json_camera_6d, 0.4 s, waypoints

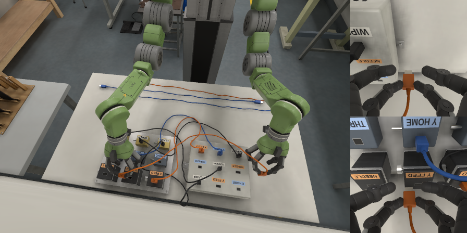R -195 202 627, -5 84 54, 99 11 -9, 35, tips 18 -26 131, 18 26 131, -18 17 147, -18 -15 146. L 328 191 627, -4 84 54, 99 11 -10, 36, tips 18 26 130, 18 -26 131, -18 -16 146, -18 16 147. Base. Camera 1580, -3 -46 -89
{"right": {"position": [-0.195, 0.202, 0.627], "rotation": [0.138, -0.529, 0.837, 0.989, 0.113, -0.092], "gripper": 0.035, "thumb": [0.018, -0.026, 0.131], "index": [0.018, 0.026, 0.131], "middle": [-0.018, 0.017, 0.147], "ring": [-0.018, -0.015, 0.146]}, "left": {"position": [0.328, 0.191, 0.627], "rotation": [0.146, -0.530, 0.836, 0.989, 0.109, -0.104], "gripper": 0.036, "thumb": [0.018, 0.026, 0.130], "index": [0.018, -0.026, 0.131], "middle": [-0.018, -0.016, 0.146], "ring": [-0.018, 0.016, 0.147]}, "base": [0.000, 0.000, 0.000]}

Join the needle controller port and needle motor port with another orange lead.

{"right": {"position": [-0.193, 0.201, 0.626], "rotation": [0.136, -0.529, 0.838, 0.989, 0.115, -0.088], "gripper": 0.036, "thumb": [0.018, -0.026, 0.131], "index": [0.018, 0.026, 0.131], "middle": [-0.018, -0.002, 0.139], "ring": [-0.018, 0.006, 0.136]}, "left": {"position": [0.331, 0.192, 0.627], "rotation": [0.145, -0.530, 0.836, 0.989, 0.110, -0.101], "gripper": 0.036, "thumb": [0.018, 0.026, 0.131], "index": [0.018, -0.026, 0.131], "middle": [-0.018, 0.009, 0.135], "ring": [-0.018, -0.008, 0.135]}, "base": [0.000, -0.034, 0.001]}
